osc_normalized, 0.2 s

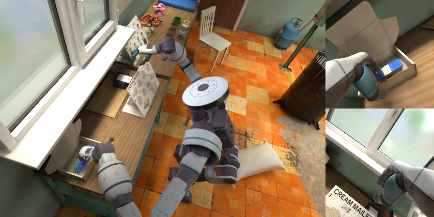R 641 -298 395, 42 7 -91, 89 16 42, 31, tips 22 32 153, 30 84 155, 6 84 155. L 693 349 99, 0 -1 -100, -100 -2 0, 51, tips 21 -21 153, 30 -93 154, 6 -93 155. Base. Camera 270 814 1328, 7 -64 -77, -95 -27 13

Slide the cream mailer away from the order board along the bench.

[0.000, 0.000, 0.000, 0.000, 0.000, 0.000, 0.48, 0.000, 0.000, 0.000, 0.000, 0.000, 0.000, 0.000, 0.000, 0.000, 0.003, -0.011, -0.083, -0.002, 0.000, 0.071, 0.27, 0.000, -0.012, 0.000, 0.000, 0.017, 0.000, 0.000, 0.019, 0.000, 0.000, 0.000, 0.000]
